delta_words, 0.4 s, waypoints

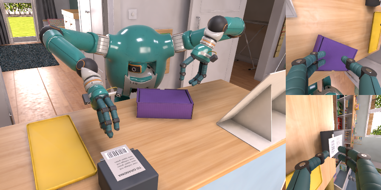R -82 355 517, 42 53 -73, 27 -85 -46, 22, tips 0 -20 145, 12 19 146, -12 19 146. L 193 308 820, -41 90 -16, -85 -44 -30, 39, tips 0 29 145, 12 -27 146, -12 -28 146. Base. Camera 1269, 1 42 91, 100 -3 0

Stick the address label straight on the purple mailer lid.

R right 13 down 32 near 28 tipnear 5 tipright 4 open 1t500500500i500500500m500500500 L right 0 open 1t500500500i500500500m500500500 B500500500
